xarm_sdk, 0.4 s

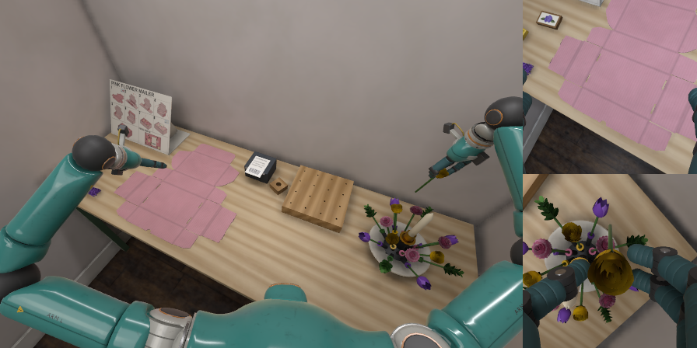R 521 -433 354, 17 -1 -99, 44 -89 8, 29, tips 0 -24 145, 12 22 146, -12 22 146. L 456 466 384, 60 23 -77, 8 -97 -23, 126, tips 0 75 145, 12 -74 147, -12 -74 147. Base. Camera 11 38 898, 64 8 -76, 10 -99 -2
right.set_servo_cartesian([520.9, -433.4, 353.6, 175.2, -8.6, 27.1])
right.set_gripper_position(197)
right.move_thumb(0.0, -24.3, 144.8)
right.move_index(11.5, 21.9, 145.9)
right.move_middle(-11.5, 22.1, 146.4)
left.set_servo_cartesian([456.4, 465.7, 384.2, -163.0, -36.7, -5.8])
left.set_gripper_position(850)
left.move_thumb(0.0, 75.1, 145.5)
left.move_index(11.5, -74.1, 146.5)
left.move_middle(-11.5, -74.1, 146.5)
base.move(0.0, 0.0, 0.0)

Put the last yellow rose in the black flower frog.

right.set_servo_cartesian([513.6, -451.2, 353.3, 178.7, -7.8, 25.0])
right.set_gripper_position(173)
right.move_thumb(0.0, -22.2, 144.3)
right.move_index(11.5, 21.7, 146.4)
right.move_middle(-11.5, 20.4, 146.3)
left.set_servo_cartesian([456.2, 465.2, 384.7, -163.0, -36.7, -5.8])
